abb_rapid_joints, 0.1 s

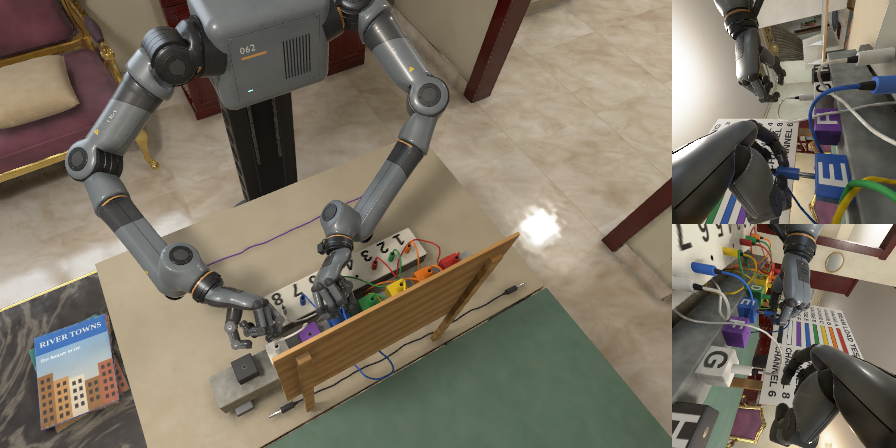R joints 10 58 -20 93 -53 12 47, 667 -293 1049, 90 -13 -42, 26 93 27, 13, tips 17 26 108, 26 67 109, 6 44 75, -13 40 67. L joints 67 27 -95 75 -46 -45 83, 676 -114 1008, 92 1 -38, -22 84 -50, 0, tips 13 -34 107, 25 -55 109, 6 -45 63, -14 -43 56. Torso joints 722. Base. Camera 931 -297 1896, -44 26 -86, 47 88 3
T_ROB_R: MoveAbsJ [10.1,57.7,-19.7,92.6,-52.6,12.4,46.9], vmax, fine, tool0;
T_ROB_R: g_MoveTo 13.3;
T_ROB_R: Set_thumb [17.1,25.5,107.7];
T_ROB_R: Set_index [25.8,66.8,108.9];
T_ROB_R: Set_middle [5.6,43.7,75.0];
T_ROB_R: Set_ring [-13.1,40.3,66.7];
T_ROB_L: MoveAbsJ [67.3,27.3,-95.1,75.3,-46.5,-45.3,82.7], vmax, fine, tool0;
T_ROB_L: g_MoveTo 0.0;
T_ROB_L: Set_thumb [13.5,-33.9,107.2];
T_ROB_L: Set_index [24.6,-54.8,108.9];
T_ROB_L: Set_middle [5.6,-45.3,62.9];
T_ROB_L: Set_ring [-13.6,-43.2,56.0];
Set_torso [722.0];
Set_base [0.0,0.0,0.0];

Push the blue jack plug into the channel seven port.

T_ROB_R: MoveAbsJ [10.2,57.4,-19.8,92.2,-52.6,12.6,46.7], vmax, fine, tool0;
T_ROB_R: g_MoveTo 13.1;
T_ROB_R: Set_thumb [17.2,25.0,107.1];
T_ROB_R: Set_index [25.9,67.1,108.7];
T_ROB_R: Set_middle [5.6,43.8,74.3];
T_ROB_R: Set_ring [-13.3,40.3,66.8];
T_ROB_L: MoveAbsJ [66.7,26.3,-95.4,73.4,-47.7,-45.0,84.1], vmax, fine, tool0;
T_ROB_L: Set_thumb [18.1,-46.1,102.1];
T_ROB_L: Set_index [23.6,-43.7,101.9];
T_ROB_L: Set_middle [5.6,-45.3,63.0];
Set_base [-0.1,0.0,0.0];
